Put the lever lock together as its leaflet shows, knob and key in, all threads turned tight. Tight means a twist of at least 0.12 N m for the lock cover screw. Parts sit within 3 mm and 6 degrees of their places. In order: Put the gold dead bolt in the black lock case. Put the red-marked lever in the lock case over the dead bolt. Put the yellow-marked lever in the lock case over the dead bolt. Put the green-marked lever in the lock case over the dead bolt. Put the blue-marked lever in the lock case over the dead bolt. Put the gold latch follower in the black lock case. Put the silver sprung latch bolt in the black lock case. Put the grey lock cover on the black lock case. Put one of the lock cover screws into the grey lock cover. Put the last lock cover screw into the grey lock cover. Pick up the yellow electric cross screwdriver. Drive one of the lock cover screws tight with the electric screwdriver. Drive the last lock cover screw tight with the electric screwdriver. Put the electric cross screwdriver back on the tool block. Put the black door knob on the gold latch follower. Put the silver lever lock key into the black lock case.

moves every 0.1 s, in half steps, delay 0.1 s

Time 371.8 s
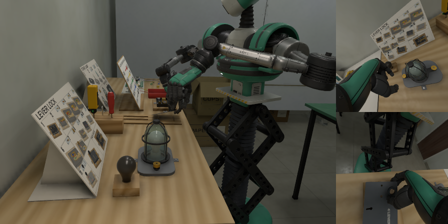C517 R510602591486598512576518438025t514530623i524572625m506568623r490540559l479540554e529532671 L511558462500600500593500536015t515474625i515432626m506457574r490460566l479461559e612522437

R480488549498538499500t502505499m500501501l500501498
R478488551498538499500t502508498m500499500r500501498l500501498
R477490553500538500500t501510497i500496500m500498499r500501499
R476490554500538500500t501511497i500495500m500497499l500501499
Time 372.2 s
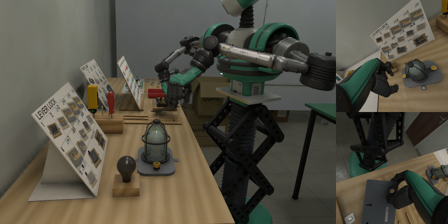C517 R506600602490598515556518419024t515531623i523571624m506568624r490541557l478541551e535517678 L511558462500600500593500536015t515474625i515432626m506457574r490460566l479461559e612522437

R476490554500538500500t501510497i500494499r499501499
R477490553500538500500i499494499r499501499
R478494555500538500500t501505499i499492498m500495499r500501499
R476500561502538501500t501502500i499494499m500491498
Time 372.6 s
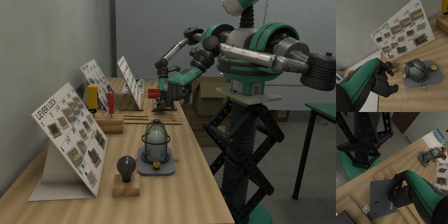C517 R501597612494598516531517406013t514540621i523567624m506569624r490542556l478542551e540503680 L511558461500600500593500536015t515474625i515432626m506457574r490460566l479461559e612522437

R472506566500538500500t502506499i499496500m500494499r500501500
R471510568500538497500
R473512565500540497500t503507498m500501501
R477508560500540497500
